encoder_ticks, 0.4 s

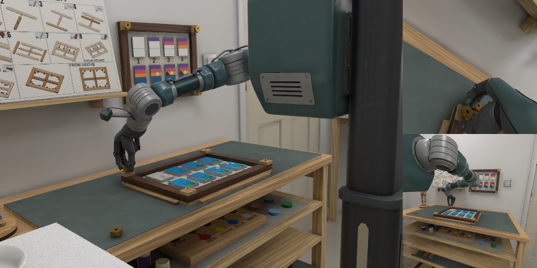R joints 80 11 -101 90 42 -80 98, 569 93 68, 0 0 -100, 99 -16 0, 28, tips 14 25 125, 25 68 125, 6 68 126, -10 42 56, -22 41 51. Torso joints 700. Base. Camera -318 698 357, 68 -71 -19, -73 -69 -4
2956,2170,902,3067,2527,1137,3158,28,14,25,125,25,68,125,6,68,126,-10,42,56,-22,41,51,700,0,0,2048

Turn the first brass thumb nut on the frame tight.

3002,2277,846,3100,2625,1505,2706,29,15,25,125,24,69,125,6,68,126,-10,41,64,-21,39,56,701,0,0,2048
